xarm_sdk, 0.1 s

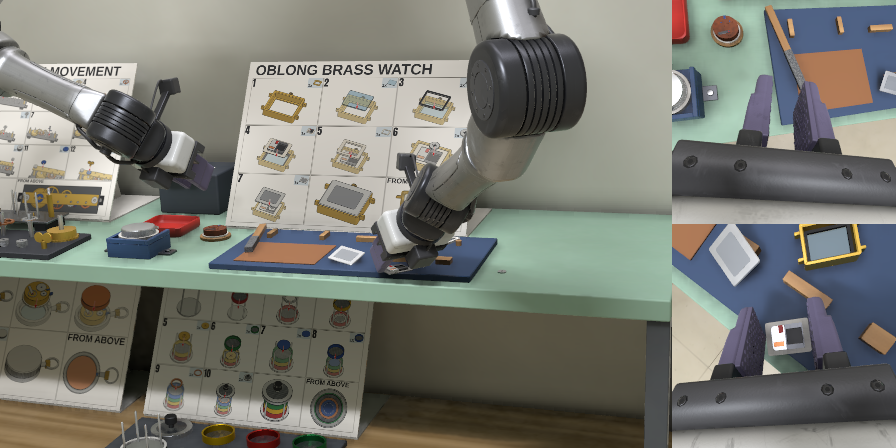R 184 -118 882, 56 54 -63, 69 -72 0, 39. L 180 184 992, 79 -21 -58, -26 -97 -1, 22. Base. Camera -1285 -562 1331, 91 33 -25, 33 -94 -5
right.set_servo_cartesian([184.4, -118.4, 882.2, 179.6, -51.2, 44.3])
right.set_gripper_position(351)
left.set_servo_cartesian([180.3, 184.2, 992.5, -179.4, -54.8, -15.6])
left.set_gripper_position(198)
base.move(0.0, 0.0, 0.0)

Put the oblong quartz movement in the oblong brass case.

right.set_servo_cartesian([183.5, -118.6, 882.3, 179.8, -51.1, 44.1])
right.set_gripper_position(312)
left.set_servo_cartesian([180.2, 184.0, 992.6, -179.4, -54.8, -15.6])
base.move(0.0, -0.1, 0.0)
